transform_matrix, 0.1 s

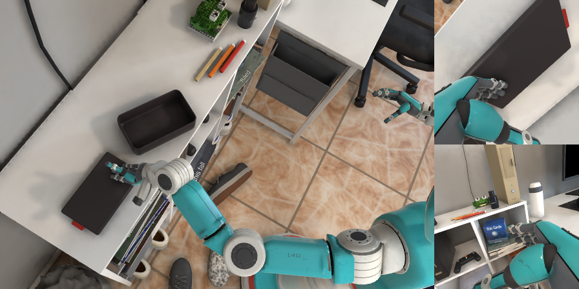R 372 -103 69, 3 92 -38, 100 0 8, 63, tips 10 -8 81, 14 69 82, 3 70 83, -8 70 80, -19 69 68. L 358 578 59, 55 84 -4, 2 4 100, 63, tips 10 8 81, 14 -69 82, 2 -66 83, -8 -70 80, -19 -69 68. Camera 72 533 917, 32 -21 -92, -26 -96 13
right matrix: -0.077 0.997 0.028 0.372 0.380 0.004 0.925 -0.103 0.922 0.082 -0.379 0.069; gripper: 0.063; thumb: 0.010 -0.008 0.081; index: 0.014 0.069 0.082; middle: 0.003 0.070 0.083; ring: -0.008 0.070 0.080; little: -0.019 0.069 0.068
left matrix: -0.838 0.020 0.546 0.358 0.546 0.040 0.837 0.578 -0.005 0.999 -0.044 0.059; gripper: 0.063; thumb: 0.010 0.008 0.081; index: 0.014 -0.069 0.082; middle: 0.002 -0.066 0.083; ring: -0.008 -0.070 0.080; little: -0.019 -0.069 0.068

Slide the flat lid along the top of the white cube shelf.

right matrix: -0.078 0.997 0.028 0.372 0.381 0.004 0.925 -0.102 0.921 0.083 -0.380 0.069
left matrix: -0.838 0.064 0.542 0.344 0.546 0.100 0.832 0.565 -0.001 0.993 -0.119 0.056; middle: 0.002 -0.078 0.080
